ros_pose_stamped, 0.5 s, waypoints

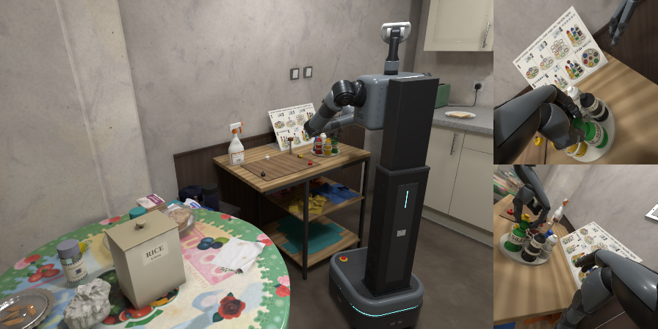R 707 -161 135, 7 28 -96, 26 92 29, 96, tips 17 -13 122, 29 106 123, 6 107 125, -18 107 121. L 540 13 122, 1 1 -100, -89 -46 -1, 19, tips 16 -27 124, 25 -63 125, 6 -64 124, -13 -42 57. Base. Camera -1325 986 762, 91 -18 -37, -21 -98 -5
right_pose: {position: {x: 0.7066, y: -0.1606, z: 0.1348}, orientation: {x: 0.136, y: 0.980, z: 0.145, w: 0.017}}
right_gripper: {position: 0.0960}
right_thumb: {thumb_x: 0.0167, thumb_y: -0.0128, thumb_z: 0.1217}
right_index: {index_x: 0.0291, index_y: 0.1064, index_z: 0.1233}
right_middle: {middle_x: 0.0056, middle_y: 0.1069, middle_z: 0.1248}
right_ring: {ring_x: -0.0180, ring_y: 0.1073, ring_z: 0.1210}
left_pose: {position: {x: 0.5404, y: 0.0127, z: 0.1220}, orientation: {x: -0.855, y: 0.518, z: -0.001, w: 0.004}}
left_gripper: {position: 0.0193}
left_thumb: {thumb_x: 0.0163, thumb_y: -0.0274, thumb_z: 0.1236}
left_index: {index_x: 0.0249, index_y: -0.0627, index_z: 0.1254}
left_middle: {middle_x: 0.0056, middle_y: -0.0638, middle_z: 0.1239}
left_ring: {ring_x: -0.0135, ring_y: -0.0420, ring_z: 0.0571}
base: {forward: 0.0000, left: 0.0000, turn_left: 0.000}

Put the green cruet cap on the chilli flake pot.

right_pose: {position: {x: 0.7066, y: -0.1605, z: 0.1348}, orientation: {x: 0.136, y: 0.980, z: 0.145, w: 0.017}}
right_gripper: {position: 0.0955}
right_thumb: {thumb_x: 0.0168, thumb_y: -0.0129, thumb_z: 0.1223}
right_index: {index_x: 0.0291, index_y: 0.1065, index_z: 0.1233}
right_middle: {middle_x: 0.0056, middle_y: 0.1071, middle_z: 0.1248}
right_ring: {ring_x: -0.0185, ring_y: 0.1072, ring_z: 0.1210}
left_pose: {position: {x: 0.5389, y: 0.0132, z: 0.1139}, orientation: {x: -0.855, y: 0.518, z: -0.039, w: 0.000}}
left_gripper: {position: 0.0047}
left_thumb: {thumb_x: 0.0193, thumb_y: -0.0394, thumb_z: 0.1206}
left_index: {index_x: 0.0239, index_y: -0.0555, index_z: 0.1229}
left_middle: {middle_x: 0.0056, middle_y: -0.0599, middle_z: 0.1229}
left_ring: {ring_x: -0.0134, ring_y: -0.0425, ring_z: 0.0565}
base: {forward: 0.0001, left: 0.0000, turn_left: 0.000}
